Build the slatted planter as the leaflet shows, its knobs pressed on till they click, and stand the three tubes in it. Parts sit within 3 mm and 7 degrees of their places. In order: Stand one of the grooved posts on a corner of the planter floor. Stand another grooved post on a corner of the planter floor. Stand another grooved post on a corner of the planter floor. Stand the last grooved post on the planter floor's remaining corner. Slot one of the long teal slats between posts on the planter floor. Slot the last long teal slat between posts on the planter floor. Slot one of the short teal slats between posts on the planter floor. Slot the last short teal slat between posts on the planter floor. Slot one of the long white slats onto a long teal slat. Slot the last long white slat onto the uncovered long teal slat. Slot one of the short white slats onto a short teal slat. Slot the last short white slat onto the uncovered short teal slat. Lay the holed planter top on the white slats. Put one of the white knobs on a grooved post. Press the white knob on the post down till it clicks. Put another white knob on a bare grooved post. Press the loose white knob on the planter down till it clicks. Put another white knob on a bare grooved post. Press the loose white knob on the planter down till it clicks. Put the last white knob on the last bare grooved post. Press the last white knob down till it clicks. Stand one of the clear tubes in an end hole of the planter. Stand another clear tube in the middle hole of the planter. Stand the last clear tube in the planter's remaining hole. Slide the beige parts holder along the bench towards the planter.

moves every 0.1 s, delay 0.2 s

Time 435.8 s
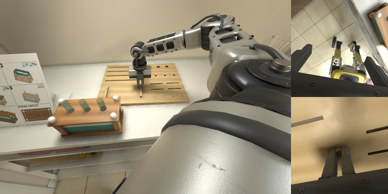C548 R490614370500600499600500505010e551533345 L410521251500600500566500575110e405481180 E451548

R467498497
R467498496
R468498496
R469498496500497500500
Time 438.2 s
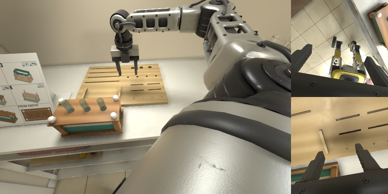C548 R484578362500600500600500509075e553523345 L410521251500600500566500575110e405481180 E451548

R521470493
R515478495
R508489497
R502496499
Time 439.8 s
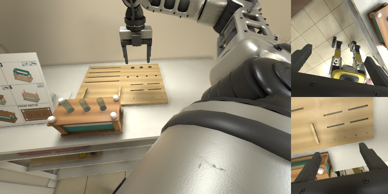C548 R492566359500600500600500509080e561522342 L410521251500600500566500575110e405481180 E451548

done
